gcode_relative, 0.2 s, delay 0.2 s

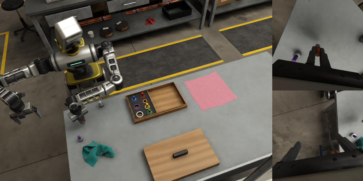R 390 -340 212, 0 0 -100, 0 100 0, 110. L 415 -66 71, 0 0 -100, -38 92 0, 14. Base. Camera 1214 143 1238, -61 13 -78, 30 95 -8

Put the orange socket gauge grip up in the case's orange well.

T2 G91 G1 X-2.6 Y33.2 Z17.5 A0.0 B0.0 C0.0 S0.3
